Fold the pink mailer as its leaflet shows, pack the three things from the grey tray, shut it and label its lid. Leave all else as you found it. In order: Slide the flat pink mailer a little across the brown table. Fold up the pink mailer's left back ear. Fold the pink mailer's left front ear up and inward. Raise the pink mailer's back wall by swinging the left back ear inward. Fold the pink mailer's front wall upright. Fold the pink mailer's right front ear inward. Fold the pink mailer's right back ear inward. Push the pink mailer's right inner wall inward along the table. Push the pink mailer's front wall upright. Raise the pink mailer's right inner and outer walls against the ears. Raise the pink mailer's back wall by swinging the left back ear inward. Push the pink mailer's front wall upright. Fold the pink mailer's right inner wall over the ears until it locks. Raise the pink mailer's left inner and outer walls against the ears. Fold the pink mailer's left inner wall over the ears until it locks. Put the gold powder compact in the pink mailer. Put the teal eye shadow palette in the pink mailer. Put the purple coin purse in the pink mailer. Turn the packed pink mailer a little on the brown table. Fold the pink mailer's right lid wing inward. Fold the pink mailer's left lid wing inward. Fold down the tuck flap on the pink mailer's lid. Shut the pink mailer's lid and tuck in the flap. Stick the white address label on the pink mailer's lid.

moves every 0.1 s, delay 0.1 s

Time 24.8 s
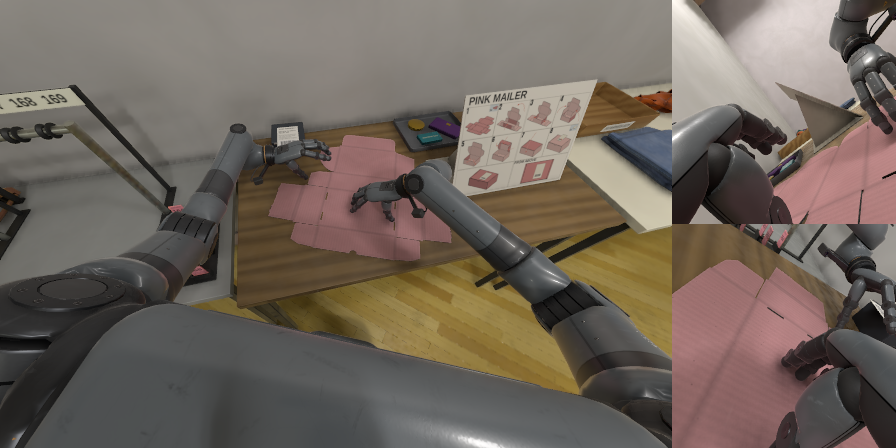C558 R529645352493600503406493533096t516482619i529606623m506605625r482607621e598597268 L484633391572568511433573490096t517512622i529395624m506392625r482392621e428598303 E512558

Rm500505500 L514503502t499502499
R504521498 L519503501
Rm500506499 L517503501
L512503501
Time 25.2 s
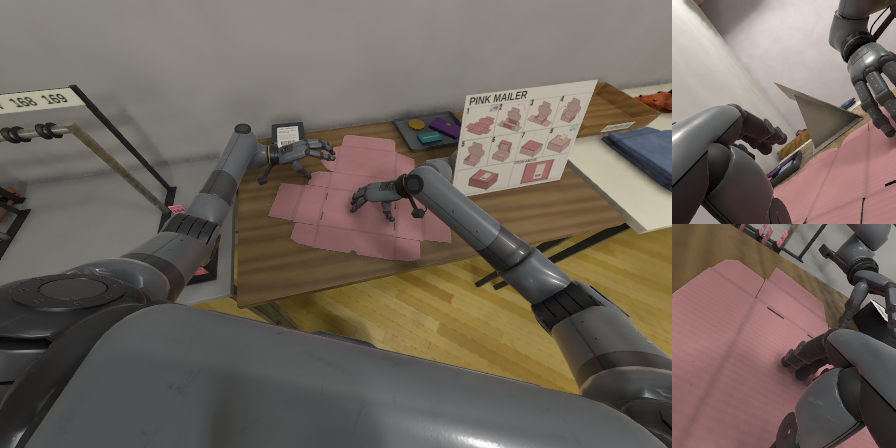C558 R529645352493600503406493533096t516482619i529606623m506605625r482607621e598597268 L488633391572568511432573490096t516516621i529395624m506392625r482392621e430599302 E512558

R504521499m500507499 L510501501
R505521498t501501501m500505500 L509498501t503494502
L509495502t504492503
Rm500504501 L507495502t505490504
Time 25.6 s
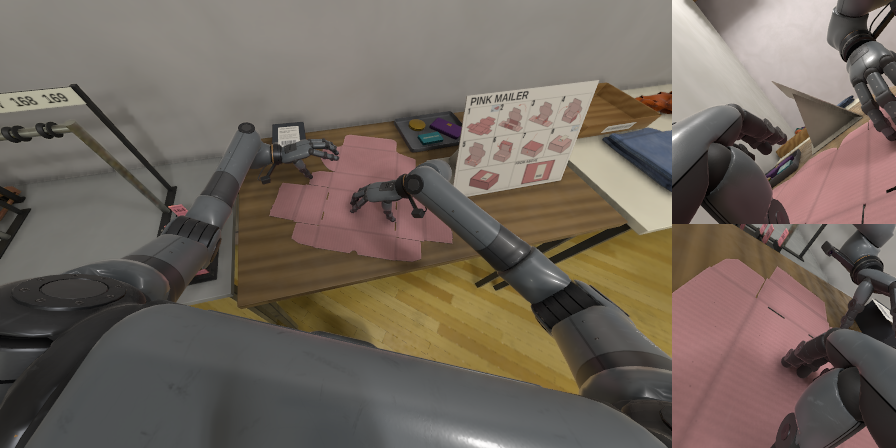C558 R530645351494600503406494534096t516480618i529606623m506608623r482607621e598597267 L490632391571569511431572490096t513519619i529395624m506392625r482392621e430600301 E512558

Rm500502501 Lt506488504
Rm500502502 Lt506486505
Rm500501502 L505502501t507484505
Rm500500502 L505502501t507483505
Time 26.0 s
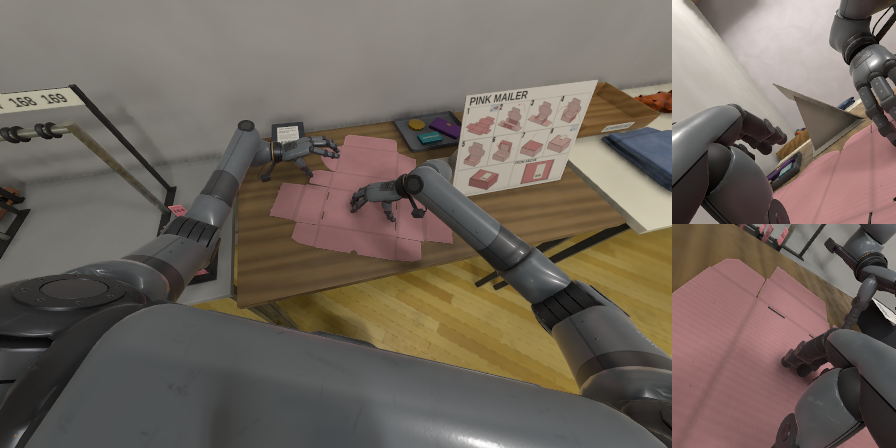C558 R530645352494600503406494534096t516479618i529606623m506610624r482607621e598597267 L490630391571569511431572490096t514519619i529395624m506392625r482392621e430600301 E512558

R503521498 L505502501
Rt500503501m500500501 L505502501t508484505
Rt500504502m500500501 Lt508486505
Rm500499501 Lt508487504
